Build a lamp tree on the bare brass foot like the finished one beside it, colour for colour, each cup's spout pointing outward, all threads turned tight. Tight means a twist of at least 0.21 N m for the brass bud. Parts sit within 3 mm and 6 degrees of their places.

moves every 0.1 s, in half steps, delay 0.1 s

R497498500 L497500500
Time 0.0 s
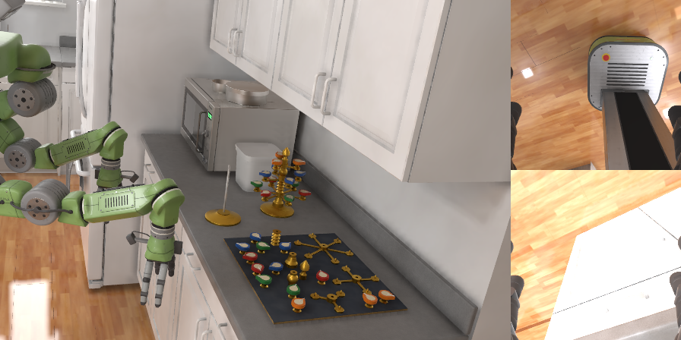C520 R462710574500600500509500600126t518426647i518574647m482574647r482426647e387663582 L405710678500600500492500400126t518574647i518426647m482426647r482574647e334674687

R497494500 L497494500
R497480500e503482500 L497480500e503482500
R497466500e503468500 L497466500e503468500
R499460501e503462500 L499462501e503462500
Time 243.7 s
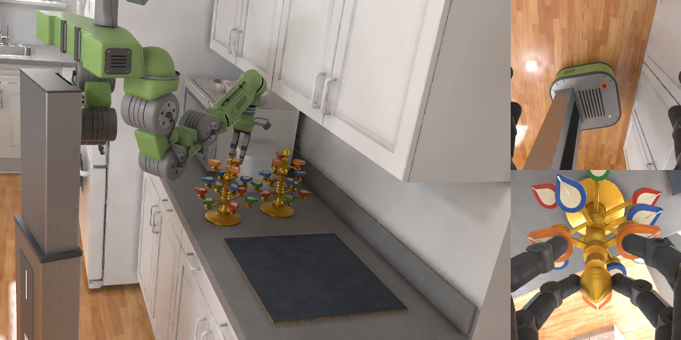C520 R505664720492600500491499400042t518471647i518529647m482519646r482480646e473626656 L357695769500600500592500539126t518574647i518426647m482426647r482574647e384651698

hold
hold
hold
R493482499500504500500
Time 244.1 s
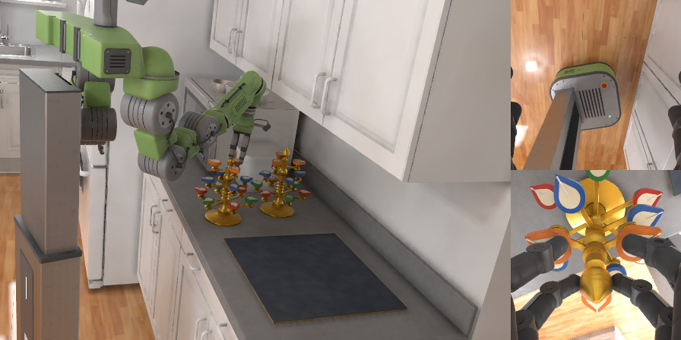C520 R505664720492600500491500400042t518471647i518529647m482519646r482480646e473626656 L357695768500600500592500539126t518574647i518426647m482426647r482574647e384651699

R487466501500508500500
R483464508499502499500
R481474513499494499500
R489484508
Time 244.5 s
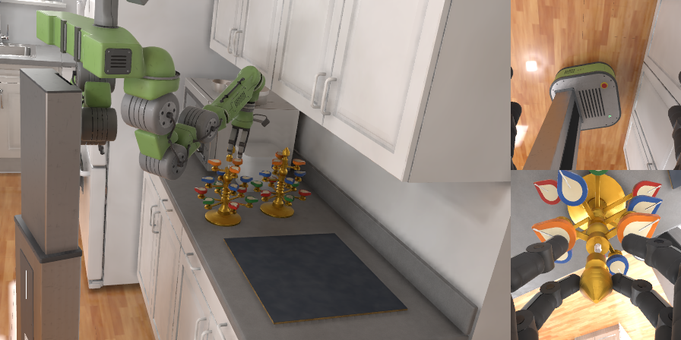C520 R502659722492600500489499401042t518471647i518529647m482519646r482480646e472621658 L357695768500600500592500539126t518574647i518426647m482426647r482574647e384651699

hold
R499498496
hold
R500498494
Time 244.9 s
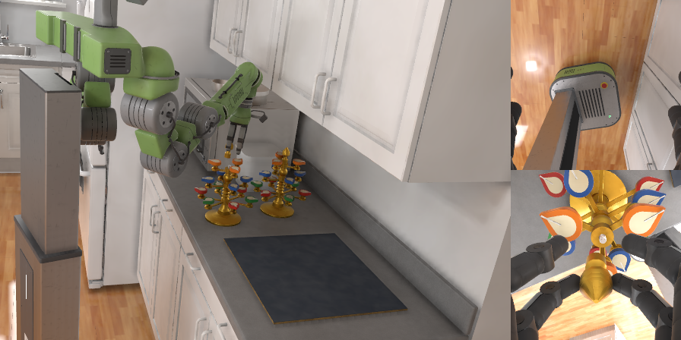C520 R501658723493600500490499400042t518471647i518529647m482519646r482480646e471620658 L357695769500600500592500539126t518574647i518426647m482426647r482574647e384651699

R509502489500500500500
R517508483497500500500
R517518483496500499500
R513522487
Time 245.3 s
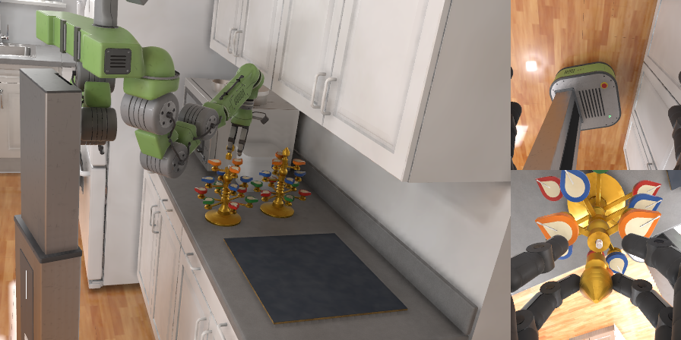C520 R503659722493600499490498400042t518471647i518529647m482519646r482480646e472621658 L357695769500600500592500539126t518574647i518426647m482426647r482574647e384651699

R506522492499500499500
R503518494
R499510496
hold
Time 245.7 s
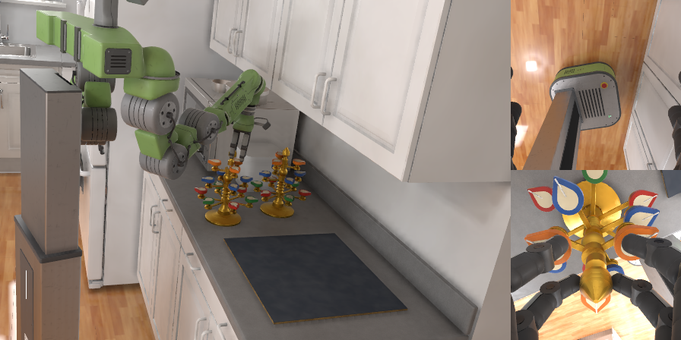C520 R505664720494600497490497401042t518471647i518529647m482519646r482480646e473624658 L357695769500600500592500539126t518574647i518426647m482426647r482574647e384651699

hold
hold
R499480499
R496462501
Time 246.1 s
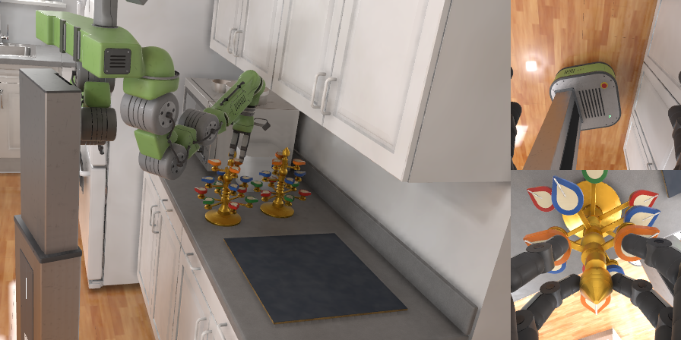C520 R505664720493600497490497401042t518471647i518529647m482519646r482480646e473624658 L357695768500600500592500539126t518574647i518426647m482426647r482574647e384651699

R486460508
R476476512
R480488511499498499500
R491494503
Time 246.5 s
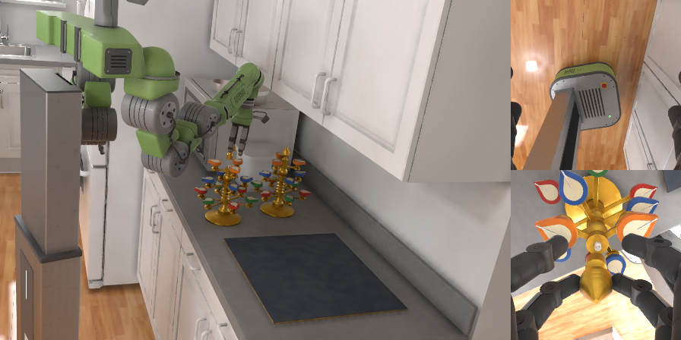C520 R502658723494600497491496401042t518471647i518529647m482519646r482480646e471619659 L357695769500600500592500539126t518574647i518426647m482426647r482574647e384651699

hold
hold
hold
hold
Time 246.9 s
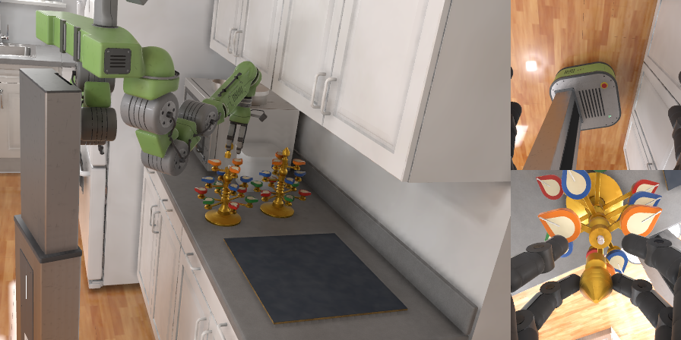C520 R501658723494600496491496400042t518471647i518529647m482519646r482480646e471618660 L357695769500600500592500539126t518574647i518426647m482426647r482574647e384651698

R503506489504500496500
R509516483507500493500
R510526482506502494500e497536483
R507526487504500496500e497524486
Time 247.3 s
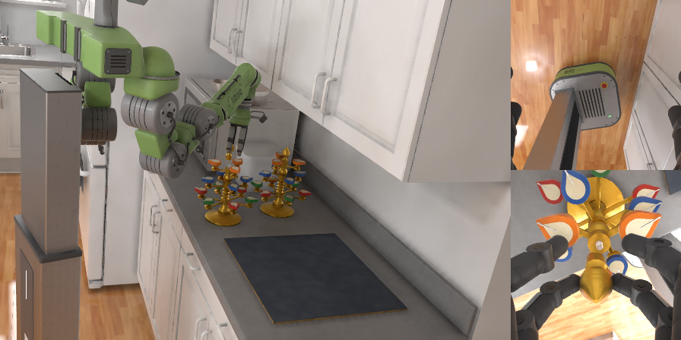C520 R502660722497600499491498400042t518471647i518529647m482519646r482480646e470622658 L357695769500600500592500539126t518574647i518426647m482426647r482574647e384651699

R503524492
R501518496
R500510497
hold
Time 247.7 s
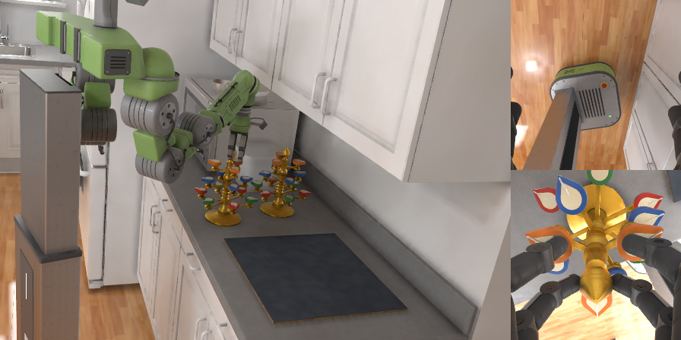C520 R504665721499600500491500400042t518471647i518529647m482519646r482480646e470627655 L357695768500600500592500539126t518574647i518426647m482426647r482574647e383651699

hold
hold
hold
hold
R500498492500538500500
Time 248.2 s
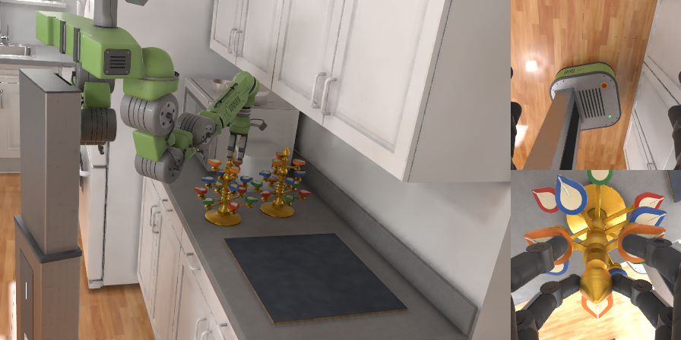C520 R503666721499600500491500400042t518471647i518529647m482519646r482480646e470627655 L357695769500600500592500539126t518574647i518426647m482426647r482574647e384651699

R497498486500576497500
R493498482500604497500
R490498482500616500500e487496484
R487500484500622500500e493506490
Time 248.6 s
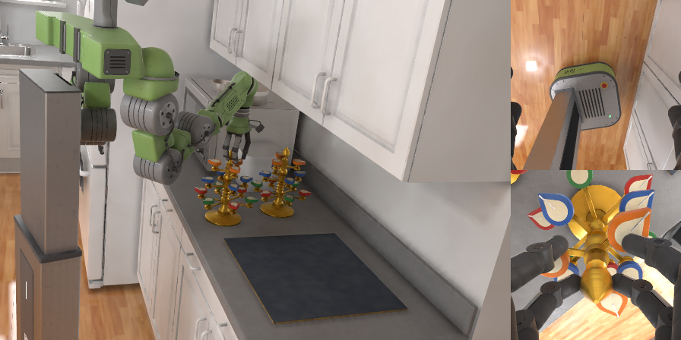C520 R502665718500600501440501420042t518471647i518529647m482520646r482480646e468625652 L357695768500600500592500539126t518574647i518426647m482426647r482574647e383651699

R485498487500622500500e490506493
R483498491500622500500e490502493
R483498494500622500500e493502499
R482500498499622501500e492500500
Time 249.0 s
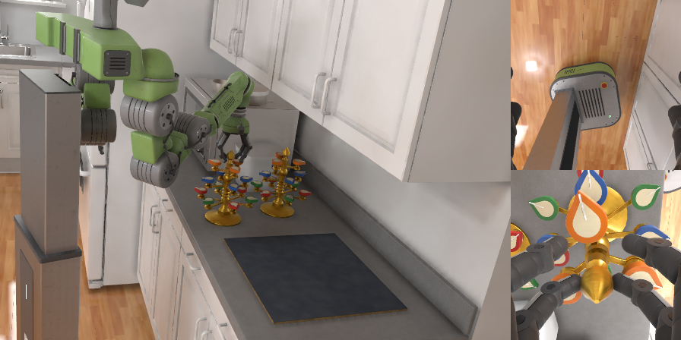C520 R499665717501600500400501494042t518471647i518529647m482520646r482481646e466626651 L357695768500600500592500539126t518574647i518426647m482426647r482574647e383651699

R483500503500624500500e493498504
R484498507500624500500e494498506
R487498510500622500500e497500508
R493498513501622501500e498498513
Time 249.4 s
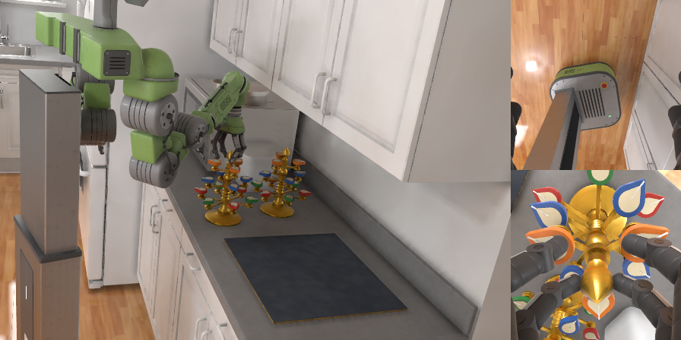C520 R496666718501600499432501573042t518471647i518529647m482520646r482481646e465626652 L357695768500600500592500539126t518574647i518426647m482426647r482574647e383651699

R494498514500622500500e500492511
R498498516500622500500e503492514
R504500516500622500500e503494514
R507498513501622499500e506496514
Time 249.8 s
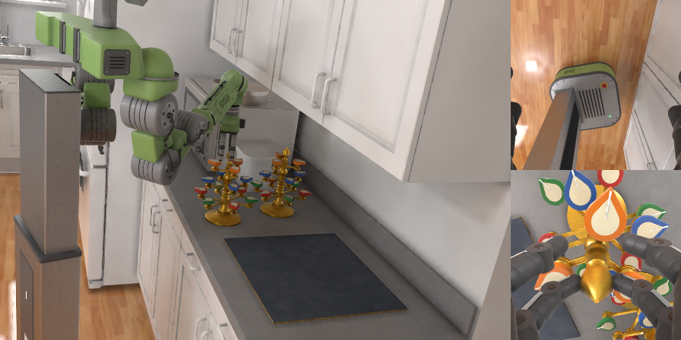C520 R494666721500600499502501600042t518471647i518529647m482520646r482481646e465625654 L357695769500600500592500539126t518574647i518426647m482426647r482574647e384651699

R511498511500622500500e506496514
R514500509500622500500e508498514
R517498506500622500500e508498511
R518498502501622499500e508500509
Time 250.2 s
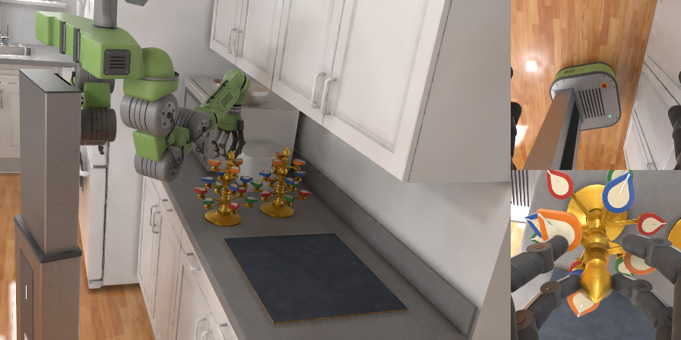C520 R496666725499600499578501562042t518471647i518529647m482520646r482480646e466624657 L357695769500600500592500539126t518574647i518426647m482426647r482574647e384651699

R518500499501622499500e508498503
R520498495500622500500e507498501
R520498492500620500500e508496500
R517500489500612500500e506498497
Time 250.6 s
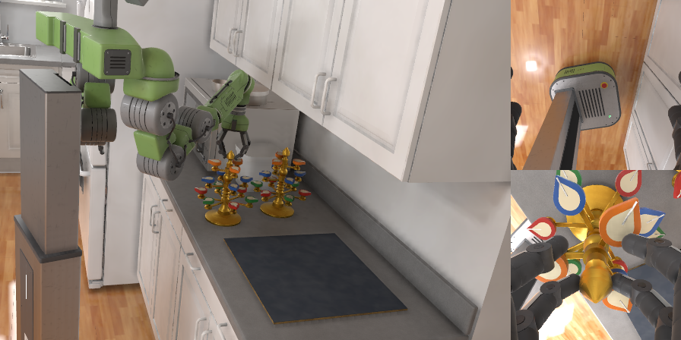C520 R500666725499600500598501479042t518471647i518529647m482519646r482480646e468623658 L357695769500600500592500539126t518574647i518426647m482426647r482574647e384651699

R513498487500596500500e504496496
R507498490500558500500e501498496
R503500494500522500500e500498500
hold
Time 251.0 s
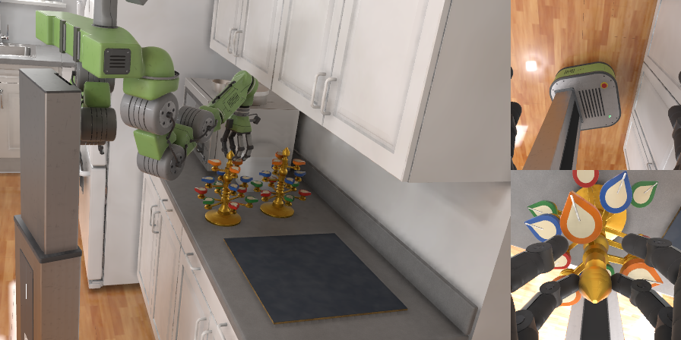C520 R502666724499600500565501424042t518471647i518529647m482519646r482479646e469623657 L357695768500600500592500539126t518574647i518426647m482426647r482574647e384651699

R500498497
Rm500506500r500495500
Rm500511500r500489500
Rm500510499r500489499
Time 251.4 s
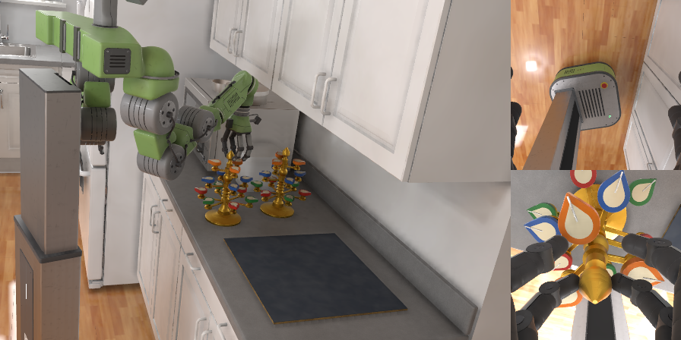C520 R502666724499600500564501423042t518471647i518529647m482521646r482478646e469622657 L357695769500600500592500539126t518574647i518426647m482426647r482574647e384651699

R500500497501500499500m500510500r500490500
Rm500503500r500499500
Rm500499501r500503501
hold
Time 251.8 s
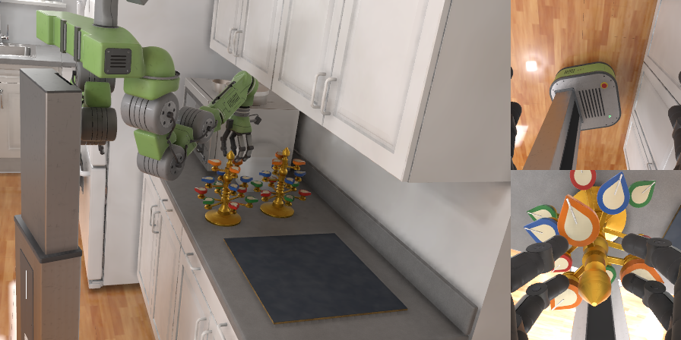C520 R503666724500600501563501423042t518471647i518529647m482530646r482469646e469623657 L357695769500600500592500539126t518574647i518426647m482426647r482574647e384651699

hold
hold
hold
R494498500499464499500
R487498504499426499500
